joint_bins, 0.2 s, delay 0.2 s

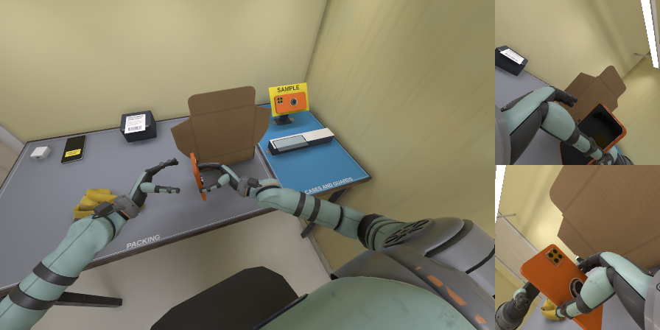R joints 12 39 -35 114 37 -4 91, 440 -61 134, 13 99 0, 99 -13 0, 69, tips 11 -1 104, 17 81 106, 3 82 105. L joints 28 40 -42 108 107 -12 34, 450 3 172, -13 -99 0, -99 13 0, 81, tips 13 10 103, 18 -89 104, 3 -90 105. Torso joints 272. Base. Camera 114 -36 574, 56 -30 -77, -43 -90 4

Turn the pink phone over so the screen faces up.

128 128 128 128 128 128 128 172 128 128 128 128 128 128 128 128 128 128 128 128 128 128 128 128 255 128 128 128 128 128 128 128 128 128 128 128 128 128
